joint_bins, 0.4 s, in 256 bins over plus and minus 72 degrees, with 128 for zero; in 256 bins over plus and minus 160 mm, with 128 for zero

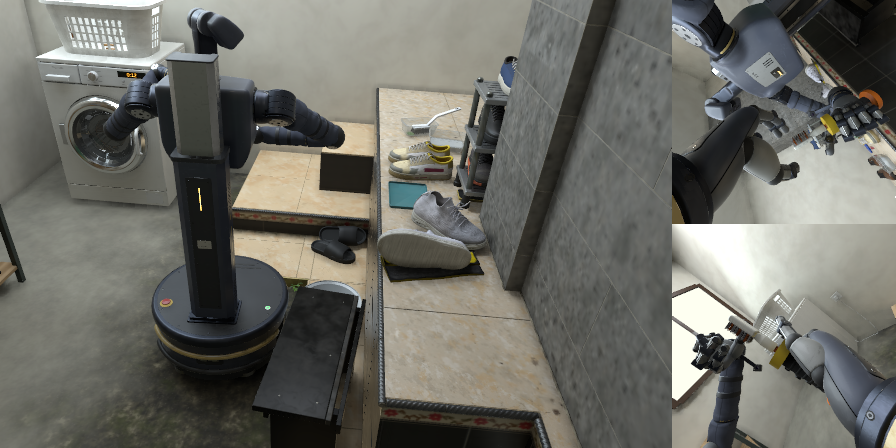R joints 50 38 -88 122 120 35 17, 430 83 854, 2 99 12, 99 -3 12, 0, tips 66 96 78, 21 47 90, 5 41 84, -11 40 80, -29 45 72. L joints 42 37 -22 97 142 -92 -147, 442 106 956, 16 -99 -2, 99 16 -2, 50, tips 15 -14 124, 23 -79 125, 6 -79 125, -10 -40 66, -22 -39 60. Torso joints 507. Base. Camera -1542 -392 1564, 85 -3 -53, 1 -100 6

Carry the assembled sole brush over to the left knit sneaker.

128 128 128 128 128 128 128 0 128 128 128 128 128 128 128 128 128 128 128 128 128 128 128 128 128 128 128 128 128 128 132 128 128 128 128 128 128 128 128 128 128 128 128 128 128 128 128 133 128 129
